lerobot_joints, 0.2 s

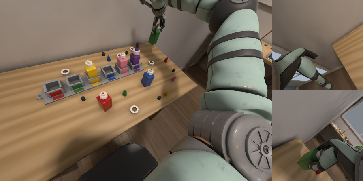R joints 127 74 -119 63 -127 100 -117, 640 -515 151, 0 0 -100, 13 -99 0, 36, tips 13 14 105, 17 62 105, 3 62 106. L joints 117 115 -61 120 132 -112 88, 441 387 285, 0 1 -100, -95 -30 0, 81, tips 13 10 103, 18 -89 104, 3 -90 105. Torso joints 119. Base. Camera 216 -47 406, 38 -41 -83, -53 -83 17
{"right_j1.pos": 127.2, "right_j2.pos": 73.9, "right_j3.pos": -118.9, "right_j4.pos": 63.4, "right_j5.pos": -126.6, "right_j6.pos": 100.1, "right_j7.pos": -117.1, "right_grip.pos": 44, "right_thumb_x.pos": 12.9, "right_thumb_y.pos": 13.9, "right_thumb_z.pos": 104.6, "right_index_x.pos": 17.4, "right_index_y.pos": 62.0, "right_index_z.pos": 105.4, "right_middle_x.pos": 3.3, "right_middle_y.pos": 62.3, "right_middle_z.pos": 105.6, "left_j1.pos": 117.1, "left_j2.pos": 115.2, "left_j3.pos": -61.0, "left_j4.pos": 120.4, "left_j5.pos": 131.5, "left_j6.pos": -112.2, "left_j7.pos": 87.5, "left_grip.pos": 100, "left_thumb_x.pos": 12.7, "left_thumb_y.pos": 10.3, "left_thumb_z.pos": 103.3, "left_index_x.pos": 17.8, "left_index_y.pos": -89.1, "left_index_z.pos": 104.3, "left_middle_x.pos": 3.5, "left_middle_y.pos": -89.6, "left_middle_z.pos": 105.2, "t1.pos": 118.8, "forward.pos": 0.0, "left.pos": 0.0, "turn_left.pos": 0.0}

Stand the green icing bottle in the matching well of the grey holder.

{"right_j1.pos": 134.5, "right_j2.pos": 74.8, "right_j3.pos": -119.8, "right_j4.pos": 68.7, "right_j5.pos": -128.1, "right_j6.pos": 104.1, "right_j7.pos": -121.3, "right_grip.pos": 26, "right_thumb_x.pos": 14.2, "right_thumb_y.pos": 35.7, "right_thumb_z.pos": 99.6, "right_index_x.pos": 17.0, "right_index_y.pos": 48.5, "right_index_z.pos": 102.5, "right_middle_x.pos": 3.6, "right_middle_y.pos": 53.8, "right_middle_z.pos": 103.4, "left_j1.pos": 117.0, "left_j2.pos": 115.2, "left_j3.pos": -61.1, "left_j4.pos": 120.4, "left_j5.pos": 131.5, "left_j6.pos": -112.1, "left_j7.pos": 87.5, "left_grip.pos": 100, "left_thumb_x.pos": 12.7, "left_thumb_y.pos": 10.3, "left_thumb_z.pos": 103.3, "left_index_x.pos": 17.8, "left_index_y.pos": -89.1, "left_index_z.pos": 104.2, "left_middle_x.pos": 3.5, "left_middle_y.pos": -89.6, "left_middle_z.pos": 105.2, "t1.pos": 118.9, "forward.pos": 0.0, "left.pos": -0.1, "turn_left.pos": 0.0}
